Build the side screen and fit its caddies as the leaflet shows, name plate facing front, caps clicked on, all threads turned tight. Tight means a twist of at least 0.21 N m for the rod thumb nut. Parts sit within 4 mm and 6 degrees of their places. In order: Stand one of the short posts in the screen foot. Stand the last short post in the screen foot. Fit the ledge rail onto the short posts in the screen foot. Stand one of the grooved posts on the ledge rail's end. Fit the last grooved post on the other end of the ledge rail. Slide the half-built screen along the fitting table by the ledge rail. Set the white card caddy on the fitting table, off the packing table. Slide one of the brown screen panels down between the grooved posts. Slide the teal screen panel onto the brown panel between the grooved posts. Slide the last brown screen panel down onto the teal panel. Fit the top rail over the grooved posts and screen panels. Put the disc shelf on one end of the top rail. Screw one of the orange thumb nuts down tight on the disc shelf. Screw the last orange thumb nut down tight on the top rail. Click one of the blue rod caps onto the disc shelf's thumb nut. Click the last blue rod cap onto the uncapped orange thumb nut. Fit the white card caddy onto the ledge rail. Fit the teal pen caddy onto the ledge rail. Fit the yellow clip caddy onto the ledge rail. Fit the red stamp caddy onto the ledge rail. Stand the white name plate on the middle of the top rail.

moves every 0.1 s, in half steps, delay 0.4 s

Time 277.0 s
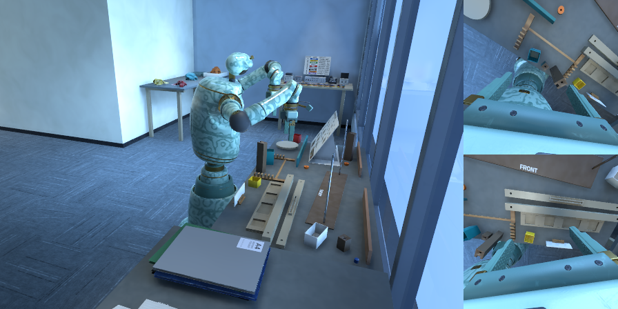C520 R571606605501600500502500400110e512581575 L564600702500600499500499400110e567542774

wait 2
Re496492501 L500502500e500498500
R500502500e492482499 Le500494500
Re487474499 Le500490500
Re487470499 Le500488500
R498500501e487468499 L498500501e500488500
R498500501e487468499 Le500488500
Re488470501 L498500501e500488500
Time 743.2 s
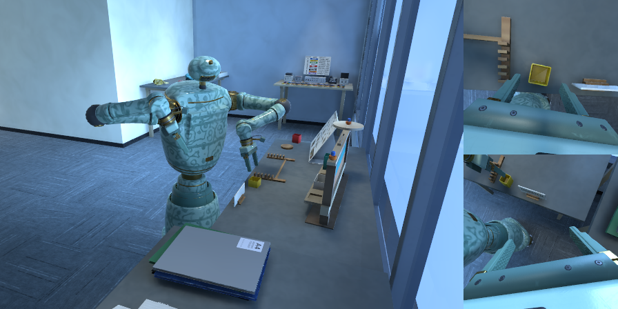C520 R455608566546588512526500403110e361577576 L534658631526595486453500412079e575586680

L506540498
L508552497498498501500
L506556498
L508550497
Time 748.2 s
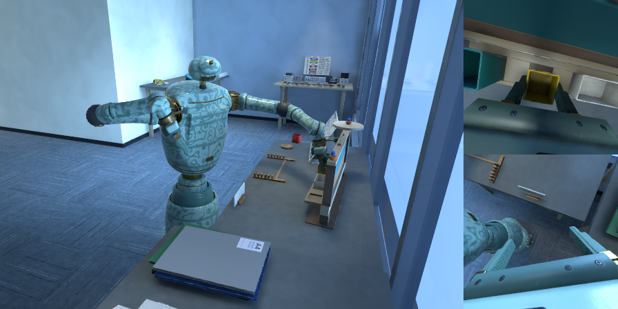C520 R455608566546588512526500403110e361577575 L628655625526596488457500410053e579593695

hold
hold
hold
L499498498
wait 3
L501504502504500502500
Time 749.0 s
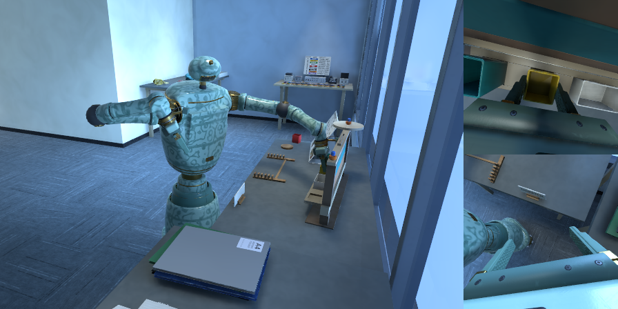C520 R455608566546588512526500403110e361577575 L629655625527596488457500410053e579593694

L501510502511500505500
L500514500514500505500
L500512500514500505500
L498510501
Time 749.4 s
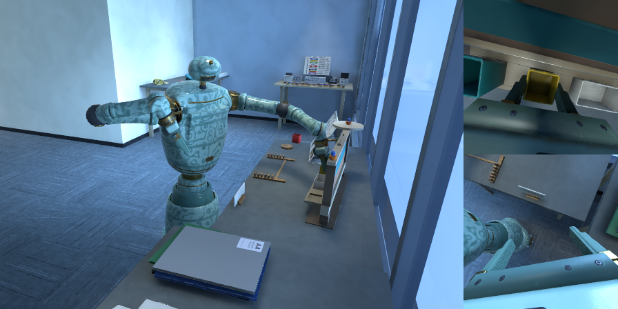C520 R455608566546588512526500403110e361577575 L629655625527596488457500410053e579593694

L498508501503500500500
L500506500
L500504500
L500502497
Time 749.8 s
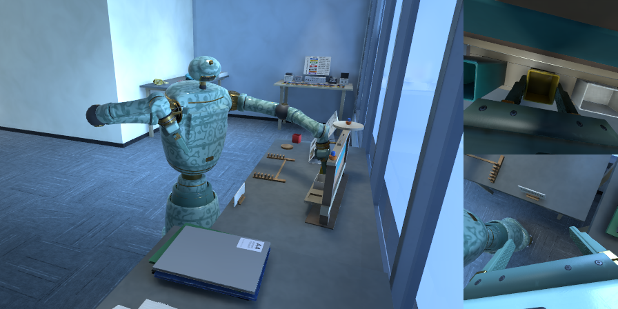C520 R455608566546588512526500403110e361577575 L629658625523597496457506410053e577594687

L502500493
L502502493496500498500
L502504496492500496500
L502506499486500495500
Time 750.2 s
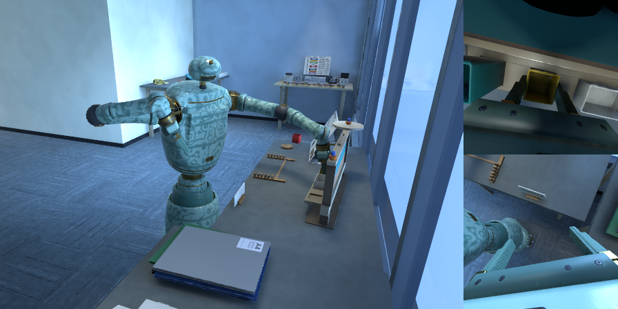C520 R455608566546588512526500403110e361577575 L629660624523597497457507410053e576595685

L500508500484498495500
L500510500486498495500
L500510500
L500510500497500500500
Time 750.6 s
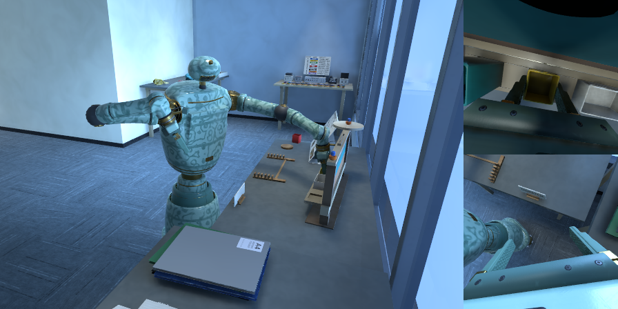C520 R455608566546588512526500403110e361577575 L629660624524597495457506410053e576596686

L500514500
hold
hold
hold
